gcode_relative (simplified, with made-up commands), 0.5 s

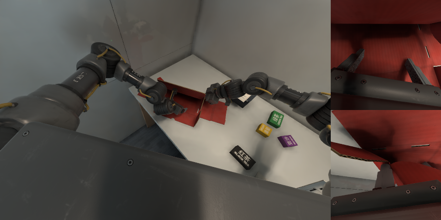R 579 -101 52, 26 56 -79, -96 17 -20, 0. L 510 25 18, 63 -31 -71, -44 -90 0, 100. Base. Camera 109 16 605, 50 12 -86, 23 -97 0

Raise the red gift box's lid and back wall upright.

T1 G91 G1 X25.0 Y-3.1 Z43.8 A1.2 B5.5 C0.1 S0.0
T2 G91 G1 X0.0 Y0.0 Z0.0 A0.0 B0.0 C0.0 S100.2
M100 (base) -0.2 0.0 0.1
